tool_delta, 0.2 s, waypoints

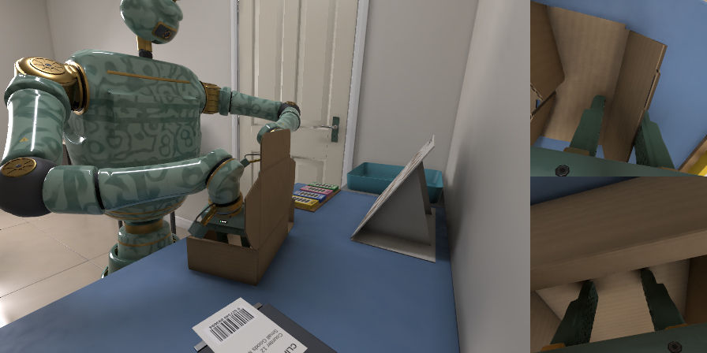R -61 311 541, 11 95 30, -94 0 34, 44. L 23 283 765, 0 100 -1, 34 1 94, 28. Base. Camera 328, 0 24 97, 100 -2 0

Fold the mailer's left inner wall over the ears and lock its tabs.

R502501509500500501501 L497490480500500500472 B500500500
